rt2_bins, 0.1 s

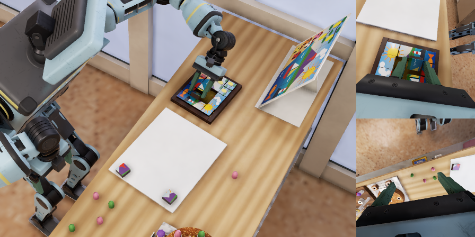R 357 -244 224, 0 0 -100, 0 100 0, 110. L 458 384 47, -3 -65 -76, -100 3 1, 44. Base. Camera 1023 -700 1579, -29 50 -81, 82 57 5

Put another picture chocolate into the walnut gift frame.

0 128 128 128 128 128 128 0 128 127 128 128 128 128 153 128 128 128
